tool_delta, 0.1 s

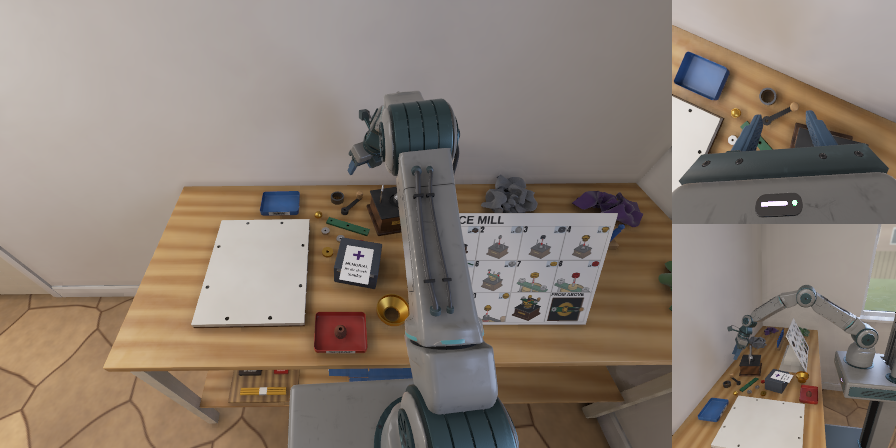R 77 626 785, -22 90 37, 87 1 50, 61. Base. Head -3 49. Camera 800, 0 75 66, 100 0 0

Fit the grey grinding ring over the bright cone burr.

R515472556506501486503 B500500500
